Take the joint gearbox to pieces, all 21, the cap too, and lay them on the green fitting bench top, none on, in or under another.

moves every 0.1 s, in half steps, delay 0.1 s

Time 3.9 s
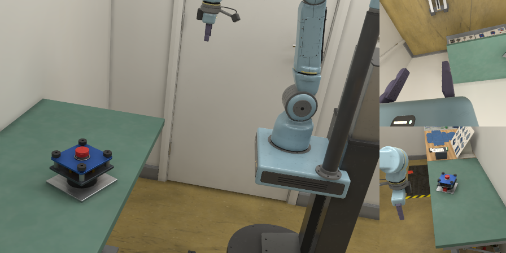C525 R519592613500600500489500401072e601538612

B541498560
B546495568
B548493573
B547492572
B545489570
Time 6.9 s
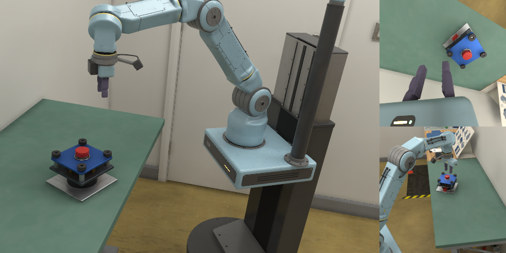C525 R447621524500600501543500410033e511565573

R455578447499496502500
R464582456498496499500
R476576471
R487560485
R495532496499500502500
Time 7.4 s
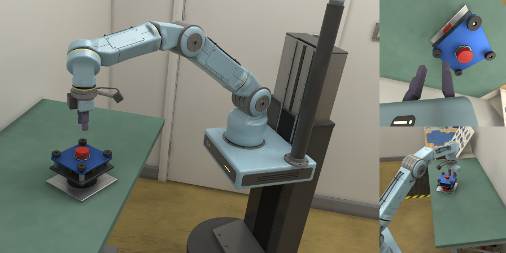C525 R439640514501600500546500411033e502580564

hold
hold
hold
R501518503
R501534503
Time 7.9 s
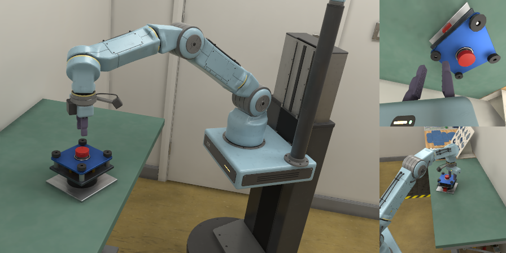C525 R438643514500600500546500411033e501580564

R499538502
R500534500
R500526500
R500518500
R498510504
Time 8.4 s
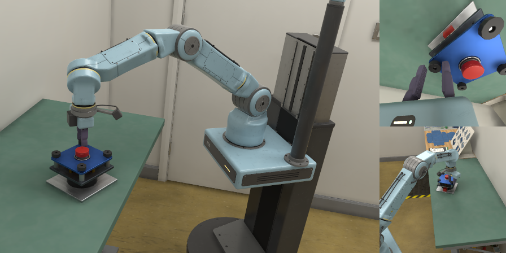C525 R438651514500600500546500411033e500582564

R497504505
R497500505
hold
R499500502502500501467
hold
R499500502500500500500
